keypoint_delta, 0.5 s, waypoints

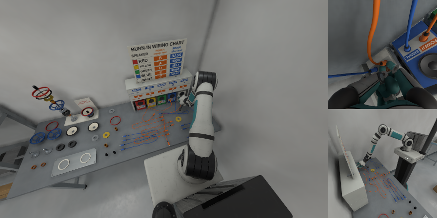R 177 872 788, -22 67 71, -14 -74 65, 32, tips 0 35 65, -13 14 86, 11 15 146, -11 15 147, 15 4 80. Base. Camera 919, 0 80 61, 100 0 0

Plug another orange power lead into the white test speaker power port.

R509500485506507490500518487t500497528i519484437m500500500r500500500l480501440 B500500500
